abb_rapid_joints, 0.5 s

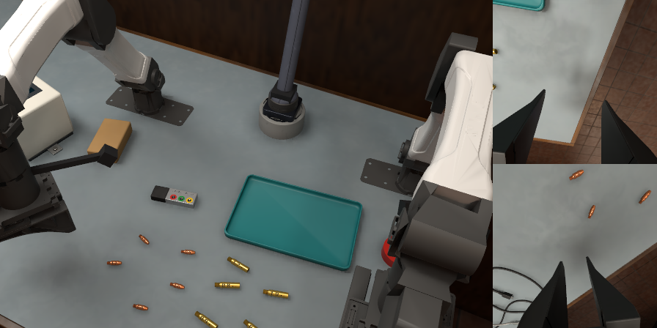R joints 8 34 62 81 89 44, 448 -209 110, 4 2 -100, 58 81 4, 30. L joints 1 24 78 77 91 1, 397 296 109, 1 2 -100, 0 100 2, 75. Camera 740 208 736, -61 -24 -75, -38 93 1
T_ROB_R: MoveAbsJ [8.4,34.3,62.1,81.2,89.1,44.1], vmax, fine, tool0;
T_ROB_R: g_MoveTo 30.1;
T_ROB_L: MoveAbsJ [1.1,23.9,78.3,77.4,91.3,1.4], vmax, fine, tool0;
T_ROB_L: g_MoveTo 75.0;

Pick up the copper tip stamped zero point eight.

T_ROB_R: MoveAbsJ [18.9,45.3,48.7,81.1,89.4,93.2], vmax, fine, tool0;
